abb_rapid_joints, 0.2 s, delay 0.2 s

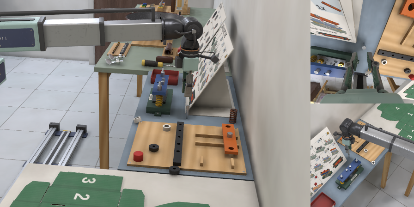R joints -11 93 172 172 0 -93 -3, 840 151 908, 0 0 -100, 24 -97 -1, 27. Torso joints 609. Camera 813 -1337 1487, -5 92 -39, 100 7 4
MoveAbsJ [-10.8,92.6,172.4,172.4,0.3,-92.6,-3.4], vmax, fine, tool0;
g_MoveTo 26.5;
Set_torso [609.4];

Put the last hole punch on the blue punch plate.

MoveAbsJ [-10.3,91.0,173.3,173.3,0.1,-90.8,-3.8], vmax, fine, tool0;
